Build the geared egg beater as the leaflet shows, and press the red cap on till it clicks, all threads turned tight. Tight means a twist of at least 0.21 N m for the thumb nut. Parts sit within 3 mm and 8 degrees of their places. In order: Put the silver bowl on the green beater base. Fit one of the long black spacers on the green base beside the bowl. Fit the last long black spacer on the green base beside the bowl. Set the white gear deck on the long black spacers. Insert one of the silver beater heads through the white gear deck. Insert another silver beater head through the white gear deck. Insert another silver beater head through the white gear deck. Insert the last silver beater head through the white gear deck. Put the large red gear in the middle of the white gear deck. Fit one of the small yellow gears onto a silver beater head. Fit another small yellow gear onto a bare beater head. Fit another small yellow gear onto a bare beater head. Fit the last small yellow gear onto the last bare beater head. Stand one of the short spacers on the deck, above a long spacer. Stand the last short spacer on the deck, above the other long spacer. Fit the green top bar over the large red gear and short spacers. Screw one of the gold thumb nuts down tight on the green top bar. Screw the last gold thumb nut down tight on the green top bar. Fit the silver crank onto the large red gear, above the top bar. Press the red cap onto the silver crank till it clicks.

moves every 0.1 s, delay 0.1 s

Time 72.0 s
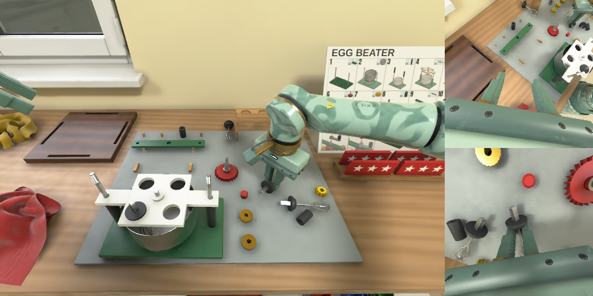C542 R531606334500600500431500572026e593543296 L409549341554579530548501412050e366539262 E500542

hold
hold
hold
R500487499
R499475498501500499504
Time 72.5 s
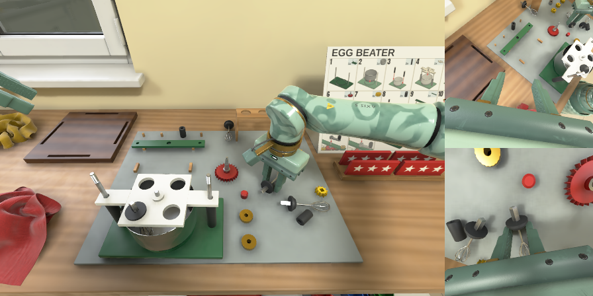C542 R531606334500600500431500572026e593541296 L409549341554579530548501412050e366539262 E500542

R495472495505500495500
R491477491508500491500
R487485488510500490500
R485491486511500489500
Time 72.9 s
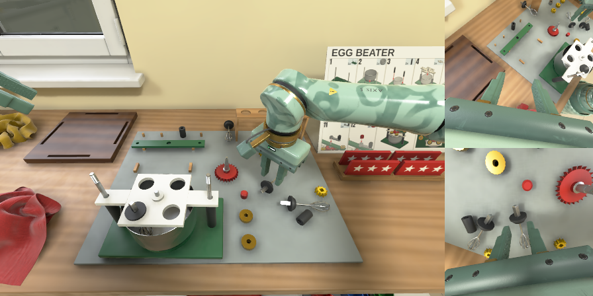C542 R529595331508599508431500572030e588533298 L409549341554579530548501412050e366539262 E500542

R485496484511500489500
R485498485510500490500
R490499491506500494500
hold
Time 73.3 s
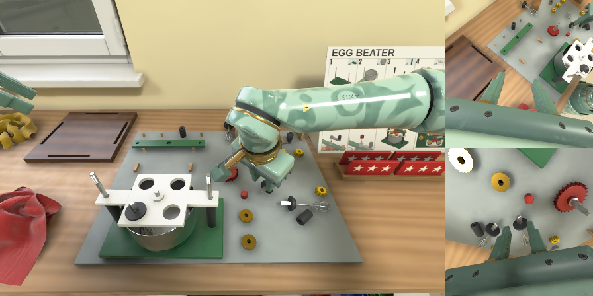C542 R522593325523594523431500572030e579528301 L409549341554579530548501412050e367539262 E500542

hold
R501499499500500500500
hold
R500501500
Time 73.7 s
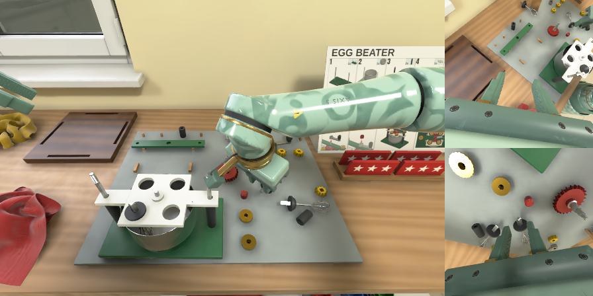C542 R522593325524594524431499572030e578528301 L409549341554579530548501412050e366539262 E500542

R502508502501500499500
R504515504501500498500
R505517505501500498500
R504516504
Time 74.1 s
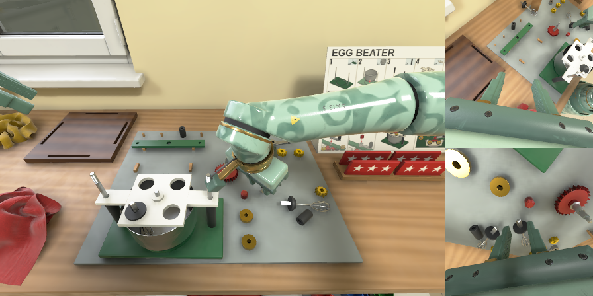C542 R523598327526593525431500572030e578531301 L409549341554579530548501412050e366539262 E500542

R504513503
R503511502
R502508502
R502505501
